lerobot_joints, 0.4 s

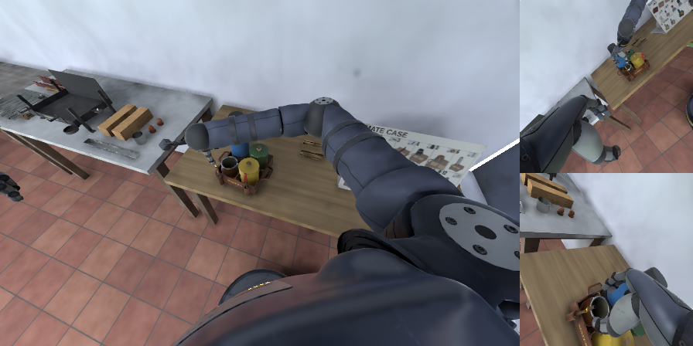R joints 79 19 -94 92 38 -84 91, 603 -44 214, 5 -5 -100, 97 -23 6, 53, tips 15 13 125, 23 81 126, 7 81 125, -10 40 66, -22 40 59. L joints 112 87 -98 104 115 -72 -33, 454 390 400, 0 -1 -100, -64 77 0, 56, tips 15 -11 125, 24 -82 125, 6 -82 125, -10 -40 66, -21 -40 59. Torso joints 746. Base. Head -24 54. Camera 117 -29 711, 54 -24 -81, -41 -91 0
{"right_j1.pos": 78.7, "right_j2.pos": 19.1, "right_j3.pos": -94.0, "right_j4.pos": 91.6, "right_j5.pos": 38.1, "right_j6.pos": -84.2, "right_j7.pos": 91.4, "right_grip.pos": 55, "right_thumb_x.pos": 15.4, "right_thumb_y.pos": 12.7, "right_thumb_z.pos": 124.6, "right_index_x.pos": 23.4, "right_index_y.pos": 80.7, "right_index_z.pos": 125.5, "right_middle_x.pos": 6.5, "right_middle_y.pos": 81.2, "right_middle_z.pos": 125.4, "right_ring_x.pos": -9.8, "right_ring_y.pos": 40.5, "right_ring_z.pos": 65.9, "right_little_x.pos": -21.5, "right_little_y.pos": 39.6, "right_little_z.pos": 59.1, "left_j1.pos": 112.3, "left_j2.pos": 86.9, "left_j3.pos": -98.2, "left_j4.pos": 104.1, "left_j5.pos": 115.0, "left_j6.pos": -71.9, "left_j7.pos": -33.2, "left_grip.pos": 58, "left_thumb_x.pos": 15.0, "left_thumb_y.pos": -10.9, "left_thumb_z.pos": 124.6, "left_index_x.pos": 23.8, "left_index_y.pos": -81.9, "left_index_z.pos": 125.4, "left_middle_x.pos": 6.1, "left_middle_y.pos": -82.2, "left_middle_z.pos": 125.2, "left_ring_x.pos": -9.9, "left_ring_y.pos": -40.3, "left_ring_z.pos": 66.3, "left_little_x.pos": -21.2, "left_little_y.pos": -39.6, "left_little_z.pos": 59.4, "t1.pos": 746.4, "forward.pos": 0.0, "left.pos": 0.0, "turn_left.pos": 0.0, "pan.pos": -24.0, "tilt.pos": 54.1}

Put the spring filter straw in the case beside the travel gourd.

{"right_j1.pos": 78.8, "right_j2.pos": 23.0, "right_j3.pos": -93.5, "right_j4.pos": 95.9, "right_j5.pos": 38.2, "right_j6.pos": -84.6, "right_j7.pos": 91.4, "right_grip.pos": 55, "right_thumb_x.pos": 15.5, "right_thumb_y.pos": 13.0, "right_thumb_z.pos": 124.6, "right_index_x.pos": 23.4, "right_index_y.pos": 80.7, "right_index_z.pos": 125.5, "right_middle_x.pos": 6.5, "right_middle_y.pos": 80.8, "right_middle_z.pos": 125.4, "right_ring_x.pos": -9.8, "right_ring_y.pos": 40.5, "right_ring_z.pos": 65.3, "right_little_x.pos": -21.4, "right_little_y.pos": 39.6, "right_little_z.pos": 59.2, "left_j1.pos": 112.4, "left_j2.pos": 86.8, "left_j3.pos": -98.2, "left_j4.pos": 104.3, "left_j5.pos": 114.9, "left_j6.pos": -71.8, "left_j7.pos": -33.0, "left_grip.pos": 59, "left_thumb_x.pos": 15.6, "left_thumb_y.pos": -11.2, "left_thumb_z.pos": 124.6, "left_index_x.pos": 23.9, "left_index_y.pos": -82.1, "left_index_z.pos": 125.5, "left_middle_x.pos": 6.3, "left_middle_y.pos": -81.9, "left_middle_z.pos": 125.2, "left_ring_x.pos": -9.9, "left_ring_y.pos": -40.3, "left_ring_z.pos": 66.3, "left_little_x.pos": -20.9, "left_little_y.pos": -39.6, "left_little_z.pos": 59.5, "t1.pos": 746.6, "forward.pos": 0.0, "left.pos": 0.0, "turn_left.pos": 0.0, "pan.pos": -24.0, "tilt.pos": 54.1}
